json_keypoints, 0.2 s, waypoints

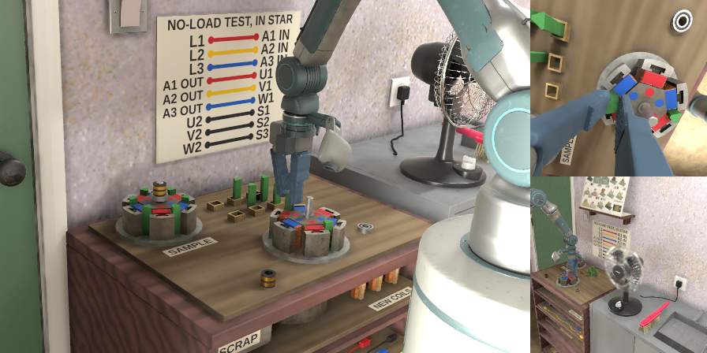R 527 -150 98, -2 0 -100, -99 17 2, 14. Camera -204 929 604, 56 -75 -34, -79 -61 6
{"arm": {"points": [529.1, -149.4, 218.1, 543.8, -152.7, 97.9, 510.3, -147.1, 98.4]}}

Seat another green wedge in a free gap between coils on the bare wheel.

{"arm": {"points": [528.6, -149.1, 205.5, 537.4, -151.1, 85.5, 517.5, -147.9, 85.6]}}
